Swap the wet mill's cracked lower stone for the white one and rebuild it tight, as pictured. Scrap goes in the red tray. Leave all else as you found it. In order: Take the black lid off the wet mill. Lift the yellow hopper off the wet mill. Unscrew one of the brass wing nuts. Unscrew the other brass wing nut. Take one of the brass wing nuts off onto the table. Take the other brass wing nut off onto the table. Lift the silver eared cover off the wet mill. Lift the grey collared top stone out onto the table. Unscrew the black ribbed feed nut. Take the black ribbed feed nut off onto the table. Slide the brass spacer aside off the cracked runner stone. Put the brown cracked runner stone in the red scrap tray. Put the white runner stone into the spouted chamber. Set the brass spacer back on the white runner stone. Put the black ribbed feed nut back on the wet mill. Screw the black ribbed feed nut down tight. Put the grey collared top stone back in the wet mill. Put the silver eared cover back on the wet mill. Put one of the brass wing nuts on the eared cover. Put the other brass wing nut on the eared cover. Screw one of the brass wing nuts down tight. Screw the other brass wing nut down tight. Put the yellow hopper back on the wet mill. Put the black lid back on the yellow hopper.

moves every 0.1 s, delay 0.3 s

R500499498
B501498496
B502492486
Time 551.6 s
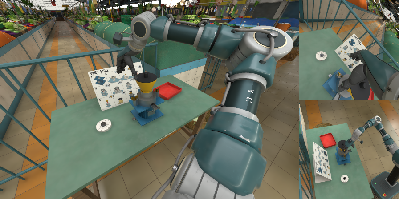C538 R474561372501600500421500561096t515488623i521606624m504606625r487607622l472604602e569525325 E449538

B504483471
B506475456
B508468444
B509462435
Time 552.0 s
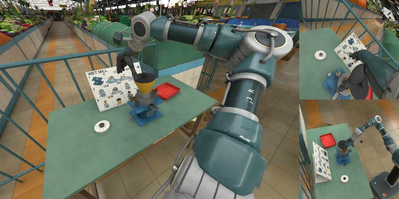C537 R475560372501600501421500561096t515488623i521606624m504606625r487607622l472604602e570525325 E449538

B510458428
B510455423
B510455422
B509456424
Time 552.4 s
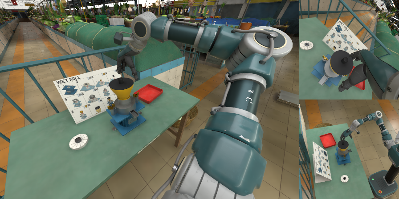C538 R475561372501600500421500561096t515488623i521606624m504606625r487607622l472604602e565525324 E449538

B509459429
B508464436
B507470447
B505477459
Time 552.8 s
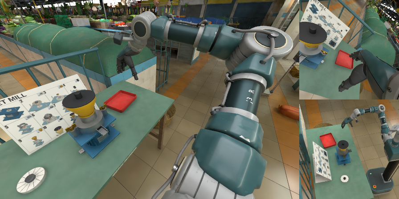C538 R474561371500600500421500561096t515488623i521606624m504606625r487607622l472604602e569525324 E449538

B504485474
B502493488
hold
hold
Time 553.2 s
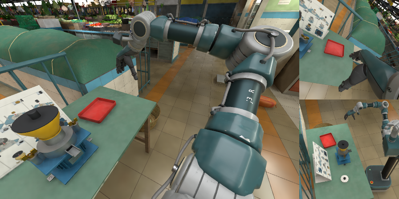C538 R474561371500600500421500561096t515488623i521606624m504606625r487607622l472604602e568525324 E449538

hold
hold
hold
hold
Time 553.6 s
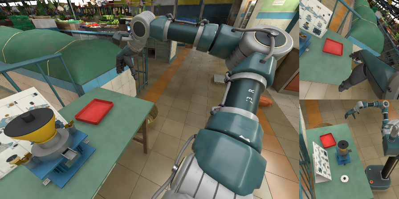C537 R474561371501600500421500561096t515488623i521606624m504606625r487607622l472604602e569525325 E449538

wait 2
E506501
E528506
E560512
E595519
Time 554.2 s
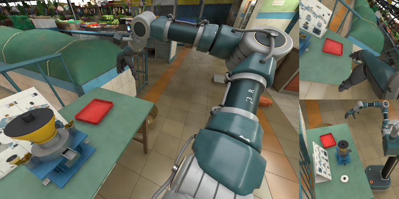C538 R474561371501600500421500561096t515488623i521606624m504606625r487607622l472604602e569525325 E449538

E621524
E632527
E626526
E604521
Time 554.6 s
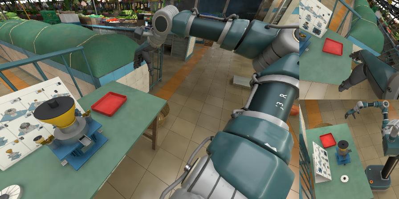C541 R520559374501600500444500583096t515488623i521606624m504606625r487607622l472604602e595523299 E467541

E568514
hold
hold
hold
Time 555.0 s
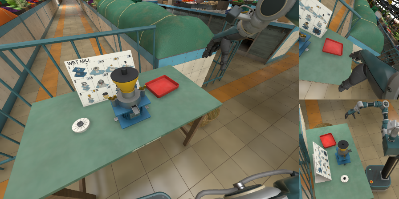C546 R580558353501600500484500599096t515488623i521606624m504606625r487607622l472604602e616522255 E492546

hold
hold
hold
hold
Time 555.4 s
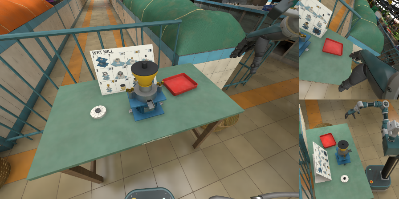C547 R589557347501600500492500600096t515488623i521606624m504606625r487607622l472604602e618521245 E497547

hold
R501500498500501501500
R504500496500502502500
R506501495500503503500
R508501494501503504500
R509502493501504505500
R510504492501505506500
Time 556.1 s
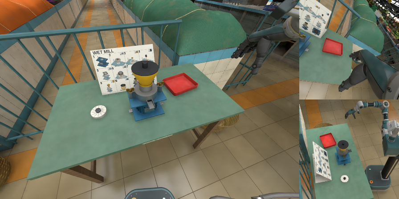C547 R591558346497600500495500600096t515488623i521606624m504606625r487607622l472604602e619523244 E497547

R509505491500505507500e508519491
R508507491500505508500
R506508492500505509500
R504511494500504510500
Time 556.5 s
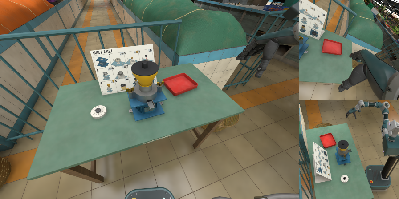C547 R595559343489599501501499600096t515488623i521606624m504606625r487607622l472604602e622531241 E497547

R500512496499504510500e508532501
R495512498499503511500e507535505
R489512501499502511500e505534510
R483511504499500511500e504535514
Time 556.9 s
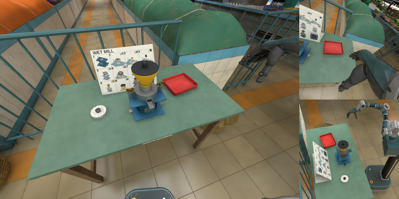C547 R596564341474596502508500600096t515488623i521606624m504606625r487607622l472604602e626542239 E497547

R477510506498498511500
R470507509498497511500e500533524
R465505511498496509500
R459502514499494508500e493526534
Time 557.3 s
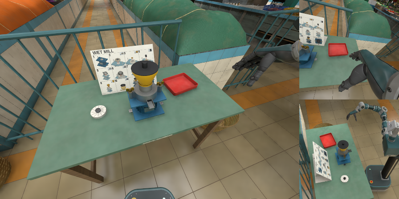C547 R590568343460592500508503600096t515488623i521606624m504606625r487607622l472604602e627556245 E497547

R453501516498493506500e492513533
R449498517498492504500e489506537
R444497518499491502500e484507544
R440495519499490501500e480502547
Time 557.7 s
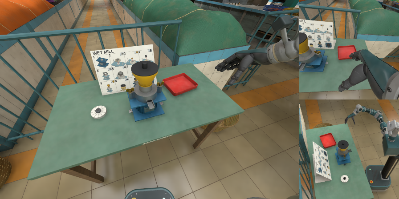C547 R572570349449586493499507600096t515488623i521606624m504606625r487607622l472604602e624567259 E497547

R437493518500490498500e477495547
R435490516501490496500e473490547
R435489514502490493500e472483543
R437489511503491491500e470476541
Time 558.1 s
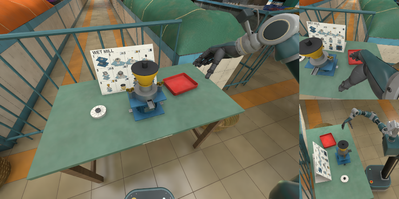C547 R551568355451586485486509599096t515488623i521606624m504606625r487607622l472604602e616568278 E497547

R440488508504492490500e468472535
R445487505505494489500e468472531
R450487503506494488500e468468526
R455488501506495488500e469468521
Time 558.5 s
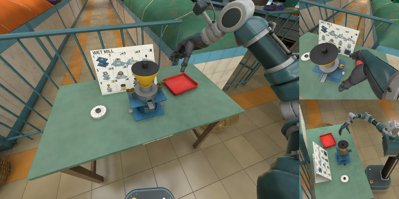C547 R523564360465592483473508596096t515488623i521606624m504606625r487607622l472604602e603559295 E497547

R460488500506496488500e472468515
R466489500507498488500e472469512
R472490499507499489500e475472508
R477491499506499491500e479476505
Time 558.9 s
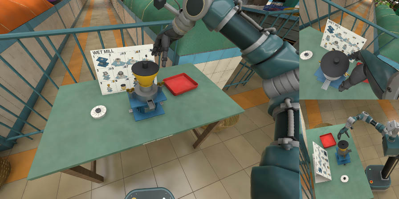C547 R508560361481597488468506595096t515488623i521606624m504606625r487607622l472604602e590545304 E497547

R482492499505499492500e482479503
R485493499505499493500e485483502
R489495498504500495500e489488501
R493496498503500497500e493493501
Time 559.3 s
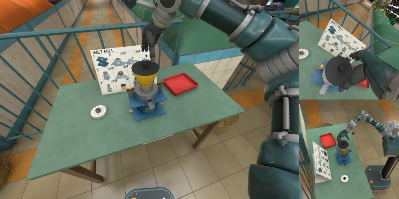C547 R498556362496600497467502594096t515488623i521606624m504606625r487607622l472604602e581534307 E497547

R496498499e497497500
R498499499
hold
hold
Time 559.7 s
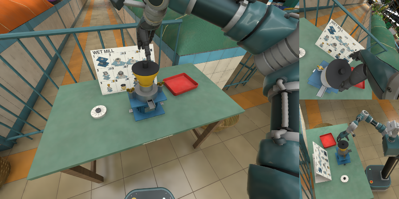C547 R496555362500600500467500595096t515488623i521606624m504606625r487607622l472604602e577530307 E497547

hold
hold
R498499498
R497499497
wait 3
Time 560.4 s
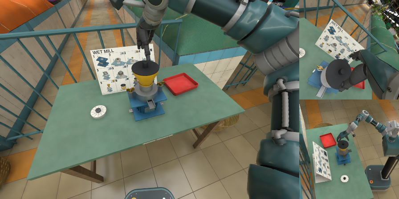C547 R496555362499600500467500594096t515488623i521606624m504606625r487607622l472604602e577530307 E497547

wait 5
R500508500500501499500t500504501i500497501m500496500r500496500l500497502
R501518501t500509501i500491501m500491500r500491500l500493504
R501527501500501500500t500511501i500489501m500488500r500488500l500491504
R500530500t500512500i500488500m500488500r500488500l501491504
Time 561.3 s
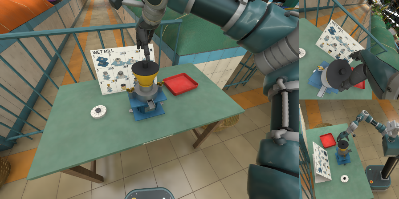C547 R496557362500600500468500595096t515490624i521604625m504604625r488604622l472603603e577530307 E497547

R500525499500501500500t500512500i500489500m500488500r500488500l501492503
R499516499t500512500i500489500m500488500r500488500l500491502
R499506498t500514500i500488500m500488500r500488500l500488502
R499502498t500513500i500489500m500488500r500488500l500486501
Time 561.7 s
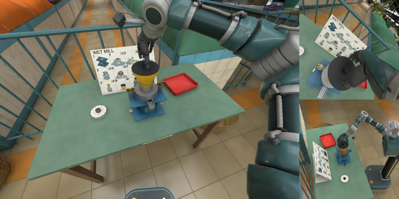C547 R496567362500600500469500595069t515505624i521588626m504589625r488589622l473592608e579536308 E497547

Rt500511500i500488500m500488500r500489500l500488500
Rt500502500i500498500m500499500r500495500l500495500
Rt501515497i500491498m500496499r500496500l500497500
Rt500501500i500498500m500497500
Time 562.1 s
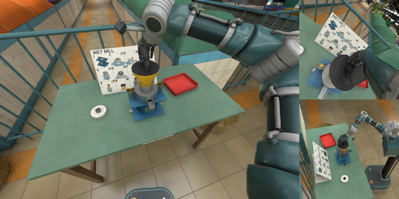C547 R496568362500600500469500595040t515519624i521574626m504574625r488575622l472576609e579537308 E497547

Rt500507499i500494499m500496499
Rt499497501i500501501m500499500r500498500
Rt500504500i500495500m500495500r500493500l500494500
Rt500509501i500490501m500490501r500488500l500489500
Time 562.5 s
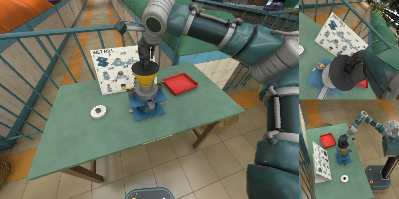C547 R496568362500600500469500595031t515525624i521571625m504572625r488572622l472574610e579537308 E497547

Ri500488500m500489500r500489500l500489500
Rt500499500i500501500m500501500r500497500l500496500
Rt500502498i500500498m500503499
Rt501508497i500498498m500502499
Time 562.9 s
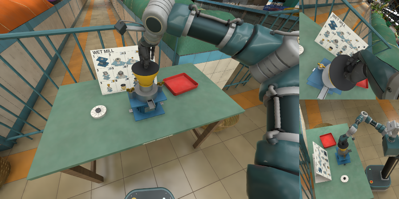C547 R496568362500600500469500595020t515529625i521564626m504565626r488562622l472565610e579537308 E497547

Rt501511497i500495498m500499499
Rt501509498i500494499m500497499
Rt500503499i499496499r500497500l500498500
Rt500504499i499495499
Rt500506499i499494499m500498500
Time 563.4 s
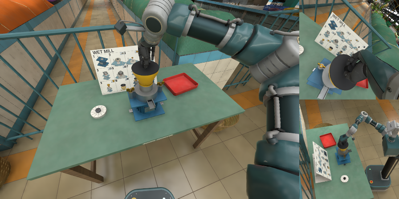C547 R496568362500600500469500595020t515531624i521565625m504567625r488563622l472565610e579537308 E497547

Rt501508498
Rt501509498m500498500l500499500
Ri500494498m500497499r500499500l500498500
hold
Ri500493498
hold
Rt501510498
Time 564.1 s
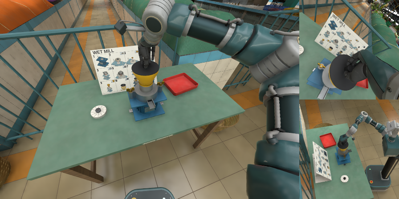C547 R496568362500600500469500595019t515530624i521564625m504565625r488559622l472561610e580537308 E497547

hold
R499498499t501511497
R499491499
R498481499m500497499
R497466498i499492498e493483498
R496454497t501512497m500496499e489477497
R492447495t501513496i499491497e485474496
R487448492
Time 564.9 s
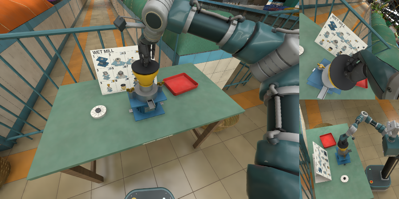C547 R496564362500600500469500595019t515531624i521564625m504566625r488559622l472561610e578533308 E497547

R479458488t501514496i500490497m501495499r500499500l500499500
R473474484
R466497480
R463517478
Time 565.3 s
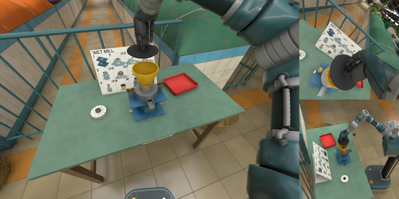C547 R493543360500600500469500595018t515531624i521564625m503565625r488559622l472561610e570523306 E497547

R464534478e484505508
R468542481e487509508
R472547483e488513509
R475549484
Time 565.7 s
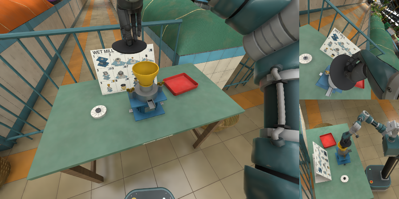C547 R479544352500600500469500595018t515531624i521564625m504565626r488558622l472560610e563522308 E497547

R478550486
R480552487
R482554488e487521510
R483554489e487520509
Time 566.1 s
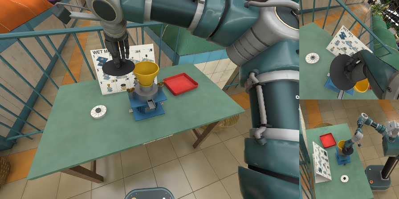C547 R468566345500600500469500595018t515531624i521564625m504565626r488558622l472560610e557528312 E497547

R485554491
R487554492
R490555493
R491555493e490530507
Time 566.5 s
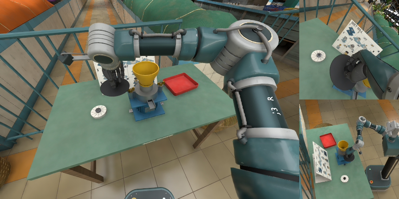C547 R461589341500600500469500595018t515531624i521564625m504565626r488558622l472560610e552537316 E497547

R493556495e489528505
R495556496
R497555497
R499551498t501513496m500494498
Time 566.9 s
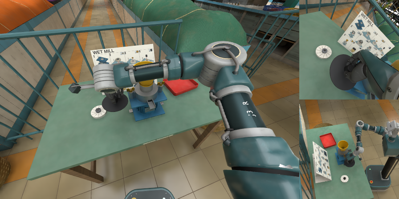C547 R457612339500600500469500595018t515531624i521564625m504565626r488558622l472560610e547549319 E497547

R499543498
R500535499e496518500
R500524499
R499515499
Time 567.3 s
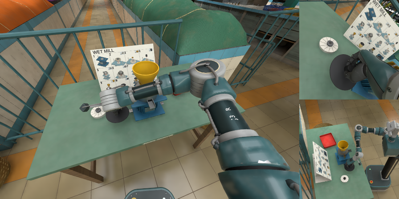C547 R457633339500600500469500595018t515531624i521564625m504565626r488558622l472560610e544562320 E497547

R499506499
hold
hold
Rt501510497i499493498m500496498
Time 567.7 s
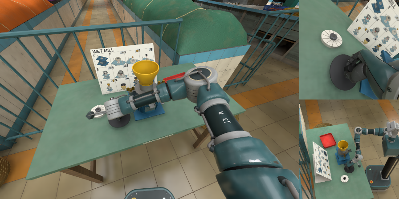C547 R457639339500600500469500595018t515531624i521563625m504565625r488558622l472560610e543565320 E497547

R500500499t500504499i500498499m500499499
R500499499t500499500i500501500m500501500r500501500l500501500
R500498499t500499500i500501500m500501500r500502500l500502500
R499498499t500498500i500502500m500502500r500503500l500503500
R499496499t500498500i500502500m500503500r500503500l500503500
R499487499t500494500i500506500m500505500r500507500l500507500
R500476499t500489500i500511500m500510500r500516500l499515500
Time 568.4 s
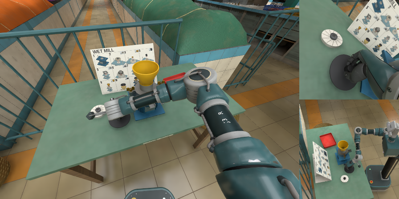C547 R457639339500600500469500595022t515529624i521565625m504566625r488559622l472561610e543564320 E497547

R500462500t500485500i500515500m500514500l500519500
R500451500t500483500i500517500m500517500r500517500l500521499e504469499
R500445500t500486500i500513500m500513500r500514500l501513499e506466498
R500443500t500491500r500513500l502506499e507468497
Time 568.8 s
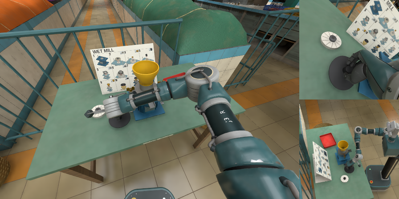C547 R457630339500600500469500595042t515519624i521576625m504576625r488574622l471576610e545560320 E497547

R502443501e508469495
R505443503e509470494
R509444504e512472493
R511445506e514473492
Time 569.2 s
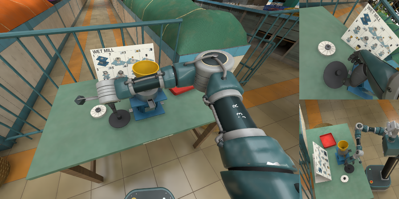C547 R457607339500600500469500595069t515505624i521589625m504589625r487589622l473589609e547546319 E497547

R516447509
R520449512
R525452515
R530457517
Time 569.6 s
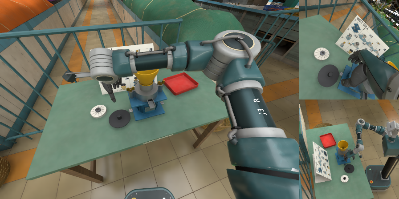C547 R461587341500600500469500595070t515504624i521589625m504589625r487590622l473589609e553534315 E497547

R536464520
R540471523e529495490
R542482525e530499490
R541491524
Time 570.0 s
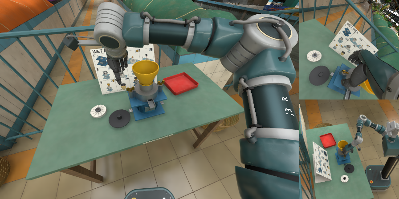C547 R473568348500600500469500595070t515504624i521589625m504589625r487590622l473589609e564529312 E497547

R535502520
R526509515
R515513508
R507511503
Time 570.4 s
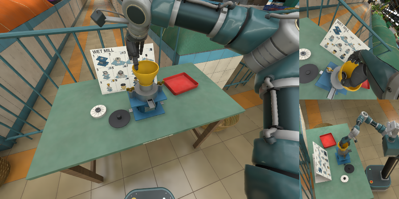C547 R491562359500600500469500595070t515504624i521589625m504589625r487590622l473589609e575531308 E497547

R501506500
hold
hold
hold
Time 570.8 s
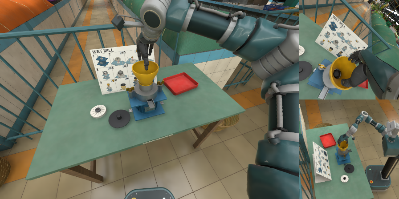C547 R496567362500600500469500595070t515504624i521589625m504589625r487590622l473589609e579534308 E497547

Rt500498500i500503500
Rt500489500i500513497m500507499r500503499l500501500
Rt498476495i500528490m500517496r500513497l499508497
Rt498468487i500530487m500533488r500523493l498520490
Rt502470482i500526485m501533485r500533486l497528482
Rt501481485i500516489l498526480
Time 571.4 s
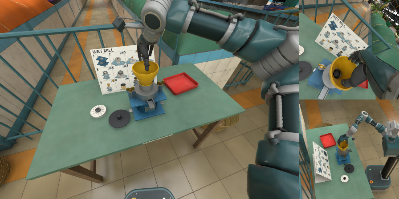C547 R496567362500600500469500595082t515498625i521596624m503593625r487592621l473590609e579534308 E497547

Rt501492492m500511492
Rm500504497r500508494l499508491
Rl499504495
R499505499t500501501i500499501m500500501r500501500l500501500
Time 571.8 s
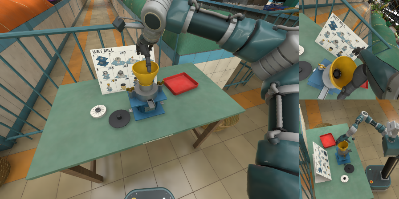C547 R496567362500600500469500595096t515464607i521629607m504629610r487626608l470621588e579534308 E497547

R499514499t500508506i499495504m500497502r500498502
R499520499t500502501i500499501m500499500
R499519499t500509506i500495503m500496501
R498513499t500498499i500501500m500499501
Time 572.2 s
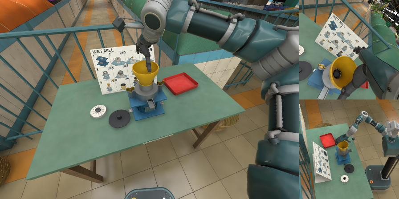C547 R496568362500600500469500595096t515465607i521629607m504630609r487630605l469625584e579535308 E497547

Rt500502502i500499501m500499501
Rt500509505i500495503m500497502
Rt500497498i500501500m500500501
Ri500502499m500501500
